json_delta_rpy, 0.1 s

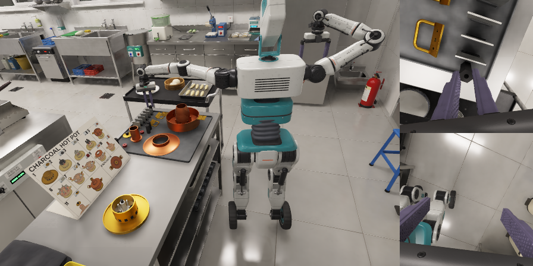R 299 -310 329, 0 0 -100, 0 -100 0, 128. L 318 770 72, 0 0 -100, -19 98 0, 22. Base. Camera -1196 254 859, 82 9 -57, 6 -99 -8

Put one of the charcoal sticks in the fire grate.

{"left": {"position": {"x": 0.0, "y": 0.0, "z": 4.5}, "grip": 0.00}}
